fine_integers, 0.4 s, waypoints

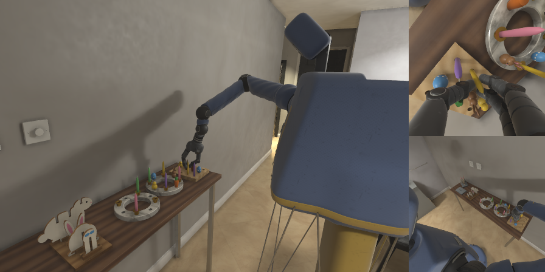R 713 -298 90, 34 0 -94, 81 51 29, 4, tips 0 -14 177, 15 13 180, -15 10 179. Base. Camera 138 944 659, 34 -90 -26, -93 -36 3
71264,-29773,8961,14036,24601,2363,356,0,-1440,17729,1517,1344,17958,-1517,989,17861,0,0,0

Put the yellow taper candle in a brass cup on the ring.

71308,-29775,9924,14037,24600,2366,0,0,-954,17426,1517,744,17653,-1517,749,17646,-21,44,1
